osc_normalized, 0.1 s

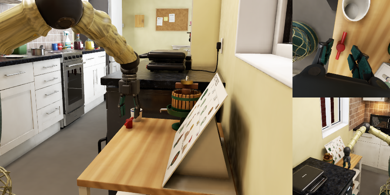R 693 169 67, 0 -1 -100, 97 -26 0, 54. Camera 760 -982 400, 1 98 -22, 100 0 1

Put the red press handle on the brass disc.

[0.000, 0.000, -0.029, 0.000, 0.000, 0.000, 0.04]
